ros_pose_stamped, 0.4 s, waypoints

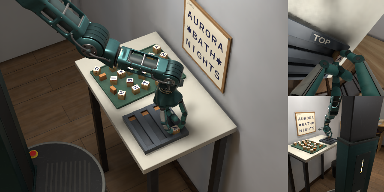R 546 -159 42, 15 -34 -93, 38 -85 37, 32, tips 0 30 107, 19 11 157, -19 11 157. Base. Camera 391 -1190 1357, 4 67 -74, 100 -8 -2
pose: {position: {x: 0.5461, y: -0.1590, z: 0.0416}, orientation: {x: 0.960, y: 0.206, z: 0.038, w: 0.184}}
gripper: {position: 0.0322}
thumb: {thumb_x: 0.0000, thumb_y: 0.0297, thumb_z: 0.1065}
index: {index_x: 0.0190, index_y: 0.0110, index_z: 0.1568}
middle: {middle_x: -0.0186, middle_y: 0.0108, middle_z: 0.1567}
base: {forward: 0.0000, left: 0.0000, turn_left: 0.000}

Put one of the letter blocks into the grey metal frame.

pose: {position: {x: 0.5457, y: -0.1589, z: 0.0401}, orientation: {x: 0.960, y: 0.206, z: 0.038, w: 0.184}}
gripper: {position: 0.0177}
thumb: {thumb_x: 0.0000, thumb_y: 0.0298, thumb_z: 0.1058}
index: {index_x: 0.0220, index_y: 0.0129, index_z: 0.1568}
middle: {middle_x: -0.0217, middle_y: 0.0128, middle_z: 0.1567}
base: {forward: -0.0001, left: 0.0000, turn_left: 0.000}
